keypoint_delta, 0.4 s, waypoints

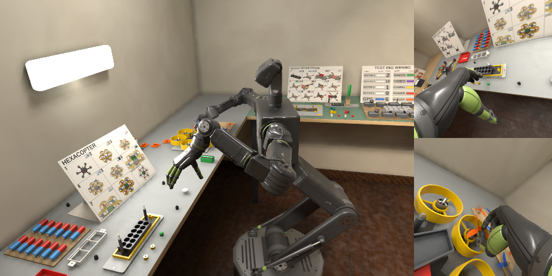R -82 712 1838, -8 93 36, -41 -36 84, 0, tips 18 36 107, 19 53 108, 6 44 66, -10 42 59, -21 40 54. L -125 581 972, 0 100 1, 96 -1 28, 96, tips 15 12 123, 21 -106 124, 4 -106 125, -13 -107 122, -28 -104 102. Base. Camera 1590, -3 39 92, 100 8 0

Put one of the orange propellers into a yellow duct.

R500503500503502495499499503t500503499i501496498m500500501r499500500l501500501 L500500500 B500500500
